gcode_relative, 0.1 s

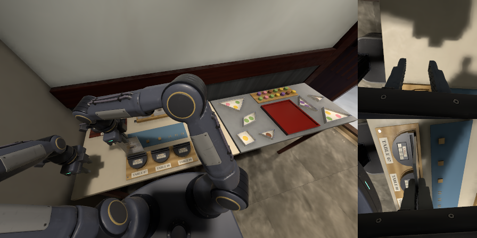R 360 156 223, 0 -14 -99, 100 -2 1, 3. L 317 362 128, 0 0 -100, 100 -2 0, 36. Base. Camera 44 -17 727, 58 -16 -80, -26 -97 0

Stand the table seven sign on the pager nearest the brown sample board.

T1 G91 G1 X-2.9 Y0.1 Z-4.1 A0.0 B0.0 C0.0 S0.5
